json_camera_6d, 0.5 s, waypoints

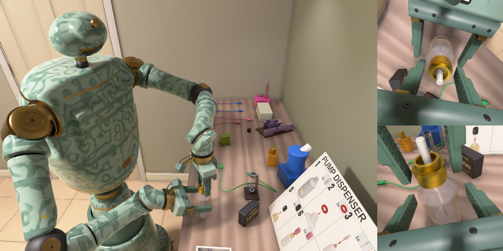R 52 260 879, 90 12 43, 33 47 -82, 80. L 52 211 852, 7 85 52, -35 -46 82, 48. Base. Camera 755, -6 -85 -52
{"right": {"position": [0.052, 0.260, 0.879], "rotation": [0.296, -0.875, -0.383, 0.329, 0.470, -0.819], "gripper": 0.080}, "left": {"position": [0.052, 0.211, 0.852], "rotation": [-0.936, 0.234, -0.264, -0.346, -0.464, 0.815], "gripper": 0.048}, "base": [0.000, 0.000, 0.000]}

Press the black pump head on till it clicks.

{"right": {"position": [0.022, 0.256, 0.859], "rotation": [0.315, -0.869, -0.382, 0.329, 0.478, -0.815], "gripper": 0.080}, "left": {"position": [0.062, 0.151, 0.831], "rotation": [-0.896, 0.276, -0.348, -0.440, -0.443, 0.781], "gripper": 0.050}, "base": [0.000, 0.000, 0.000]}
